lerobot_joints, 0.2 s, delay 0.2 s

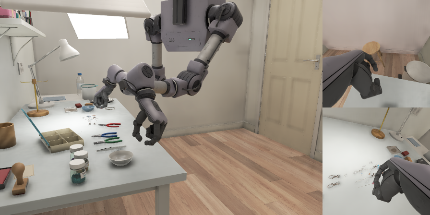R joints -21 11 124 -17 -91 84, 318 -376 794, 13 18 -98, 22 -96 -15, 0, tips 16 42 108, 21 49 108, 5 44 65, -12 42 57, -28 39 53. L joints 29 -13 70 -43 -86 106, 612 256 839, 36 -11 -92, 7 -99 15, 9, tips 15 -29 109, 22 -63 110, 5 -43 74, -11 -40 66, -27 -37 59. Torso joints 514. Base. Camera 1087 746 1108, -73 -64 -23, -66 75 0
{"right_j1.pos": -21.0, "right_j2.pos": 11.3, "right_j3.pos": 124.3, "right_j4.pos": -16.6, "right_j5.pos": -90.7, "right_j6.pos": 83.8, "right_grip.pos": 0, "right_thumb_x.pos": 15.7, "right_thumb_y.pos": 42.5, "right_thumb_z.pos": 107.5, "right_index_x.pos": 21.1, "right_index_y.pos": 49.4, "right_index_z.pos": 108.5, "right_middle_x.pos": 5.0, "right_middle_y.pos": 44.5, "right_middle_z.pos": 64.8, "right_ring_x.pos": -11.7, "right_ring_y.pos": 42.2, "right_ring_z.pos": 57.1, "right_little_x.pos": -27.6, "right_little_y.pos": 39.4, "right_little_z.pos": 52.5, "left_j1.pos": 28.5, "left_j2.pos": -12.9, "left_j3.pos": 70.3, "left_j4.pos": -42.7, "left_j5.pos": -86.1, "left_j6.pos": 105.5, "left_grip.pos": 9, "left_thumb_x.pos": 14.9, "left_thumb_y.pos": -29.4, "left_thumb_z.pos": 108.6, "left_index_x.pos": 22.4, "left_index_y.pos": -63.3, "left_index_z.pos": 109.6, "left_middle_x.pos": 5.0, "left_middle_y.pos": -43.4, "left_middle_z.pos": 74.1, "left_ring_x.pos": -11.3, "left_ring_y.pos": -40.5, "left_ring_z.pos": 65.6, "left_little_x.pos": -27.0, "left_little_y.pos": -37.4, "left_little_z.pos": 59.1, "t1.pos": 514.5, "forward.pos": 0.0, "left.pos": 0.0, "turn_left.pos": 0.0}

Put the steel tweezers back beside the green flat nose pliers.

{"right_j1.pos": -21.2, "right_j2.pos": 11.6, "right_j3.pos": 124.4, "right_j4.pos": -16.3, "right_j5.pos": -90.7, "right_j6.pos": 84.1, "right_grip.pos": 0, "right_thumb_x.pos": 16.4, "right_thumb_y.pos": 44.7, "right_thumb_z.pos": 106.5, "right_index_x.pos": 21.2, "right_index_y.pos": 47.8, "right_index_z.pos": 107.4, "right_middle_x.pos": 5.0, "right_middle_y.pos": 44.0, "right_middle_z.pos": 65.1, "right_ring_x.pos": -11.5, "right_ring_y.pos": 41.7, "right_ring_z.pos": 57.5, "right_little_x.pos": -27.3, "right_little_y.pos": 39.5, "right_little_z.pos": 52.4, "left_j1.pos": 28.5, "left_j2.pos": -13.0, "left_j3.pos": 70.2, "left_j4.pos": -43.0, "left_j5.pos": -86.0, "left_j6.pos": 105.6, "left_grip.pos": 9, "left_thumb_x.pos": 14.9, "left_thumb_y.pos": -29.2, "left_thumb_z.pos": 108.7, "left_index_x.pos": 22.3, "left_index_y.pos": -62.7, "left_index_z.pos": 108.8, "left_middle_x.pos": 5.0, "left_middle_y.pos": -43.4, "left_middle_z.pos": 74.2, "left_ring_x.pos": -11.4, "left_ring_y.pos": -40.5, "left_ring_z.pos": 64.9, "left_little_x.pos": -27.1, "left_little_y.pos": -37.4, "left_little_z.pos": 58.4, "t1.pos": 514.5, "forward.pos": -1.7, "left.pos": -2.8, "turn_left.pos": -0.1}
